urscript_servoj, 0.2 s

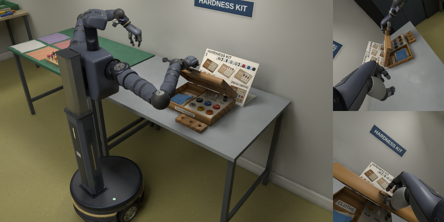R joints 109 100 -100 132 50 -36 48, 498 -366 298, 56 10 -82, 82 6 57, 7, tips 15 31 124, 16 63 126, 6 43 75, -10 40 66, -22 39 59. L joints 116 46 -84 117 108 -66 6, 425 68 358, 10 4 -99, -37 93 0, 12, tips 15 -28 124, 15 -66 125, 7 -43 74, -10 -40 66, -21 -39 60. Torso joints 667. Base. Camera -859 -1468 1123, 60 59 -55, 69 -72 -1
servoj([1.8965, 1.7461, -1.7434, 2.3004, 0.8811, -0.6361, 0.8328]) # right
rq_move(237) # right
set_thumb([0.015, 0.031, 0.124]) # right
set_index([0.016, 0.063, 0.126]) # right
set_middle([0.006, 0.043, 0.075]) # right
set_ring([-0.010, 0.040, 0.066]) # right
set_little([-0.022, 0.039, 0.059]) # right
servoj([2.0287, 0.8077, -1.4712, 2.0505, 1.8827, -1.1583, 0.1092]) # left
rq_move(223) # left
set_thumb([0.015, -0.028, 0.124]) # left
set_index([0.015, -0.066, 0.125]) # left
set_middle([0.007, -0.043, 0.074]) # left
set_ring([-0.010, -0.040, 0.066]) # left
set_little([-0.021, -0.039, 0.060]) # left
set_torso([0.667])
set_base([0.000, 0.000, 0.0000])

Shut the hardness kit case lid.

servoj([1.8956, 1.7466, -1.7441, 2.3028, 0.8780, -0.6367, 0.8357]) # right
rq_move(244) # right
set_thumb([0.015, 0.034, 0.124]) # right
set_little([-0.021, 0.039, 0.059]) # right
set_thumb([0.015, -0.027, 0.124]) # left
set_index([0.015, -0.065, 0.125]) # left
set_middle([0.007, -0.044, 0.073]) # left
set_base([0.000, 0.000, 0.0003])
